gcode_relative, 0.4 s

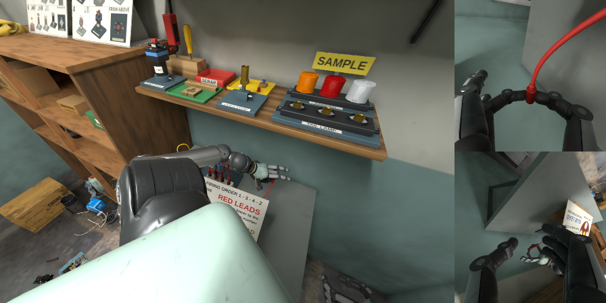R 415 -7 193, 9 74 -67, -98 20 8, 40, tips 0 -30 145, 23 28 147, 0 28 147, -23 28 147. L 525 390 168, 71 -31 -63, -47 46 -75, 8, tips 0 15 128, 23 -77 145, 0 -12 130, -23 -77 145. Base. Head 61 43. Camera 93 74 811, 35 64 -68, 88 -48 0

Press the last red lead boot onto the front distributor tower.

T1 G91 G1 X0.0 Y0.0 Z0.0 A0.0 B0.0 C0.0 S40.1
T2 G91 G1 X-12.1 Y48.5 Z35.2 A-9.2 B-1.1 C14.0 S0.0
